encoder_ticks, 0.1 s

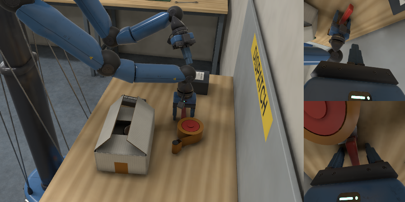R joints -17 38 44 0 -81 -74, 615 -47 15, 0 1 -100, -100 -2 0, 65. L joints 0 22 97 36 -93 -49, 625 86 224, 35 -59 -73, 86 51 0, 0. Torso joints 773. Base. Camera 587 -1050 837, -9 80 -59, 99 11 0
1850,2477,2546,2051,1124,1211,65,2051,2300,3149,2462,992,1486,0,773,0,0,2048

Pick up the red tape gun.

1849,2478,2546,2051,1123,1212,25,2051,2300,3149,2462,992,1486,0,773,0,0,2048
